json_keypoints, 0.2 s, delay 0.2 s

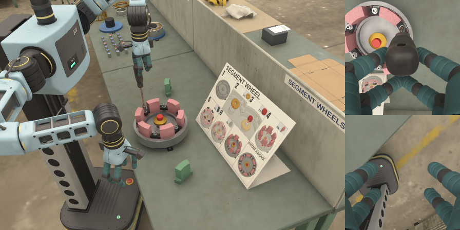R 388 -395 204, 1 0 -100, -25 -97 0, 58, tips 19 -37 131, 19 37 131, -19 36 131, -19 -36 131. L 358 51 291, -5 -3 -100, -49 87 0, 25, tips 19 20 131, 19 -21 131, -19 -5 126, -19 5 126. Base. Camera 673 -928 919, -16 74 -65, 99 15 -7
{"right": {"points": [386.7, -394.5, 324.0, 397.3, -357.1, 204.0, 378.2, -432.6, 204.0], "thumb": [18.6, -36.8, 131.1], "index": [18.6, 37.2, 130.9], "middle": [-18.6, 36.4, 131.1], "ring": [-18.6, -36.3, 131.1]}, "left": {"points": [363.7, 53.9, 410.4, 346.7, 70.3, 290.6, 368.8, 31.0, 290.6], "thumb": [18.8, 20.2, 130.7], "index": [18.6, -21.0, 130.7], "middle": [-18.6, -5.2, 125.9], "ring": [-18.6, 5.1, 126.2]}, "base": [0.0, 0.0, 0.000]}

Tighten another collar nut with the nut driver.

{"right": {"points": [386.9, -394.4, 324.1, 397.3, -357.1, 204.1, 378.3, -432.3, 204.1], "thumb": [18.6, -36.6, 131.1], "index": [18.6, 36.9, 130.8], "middle": [-18.6, 36.3, 131.2], "ring": [-18.6, -37.5, 130.7]}, "left": {"points": [367.1, 36.8, 408.0, 363.2, 53.3, 288.2, 358.7, 23.1, 288.1], "thumb": [18.6, -4.2, 120.1], "index": [18.6, 16.9, 108.8], "middle": [-18.6, 13.8, 114.0], "ring": [-18.6, -13.9, 114.2]}, "base": [0.0, -0.2, 0.000]}
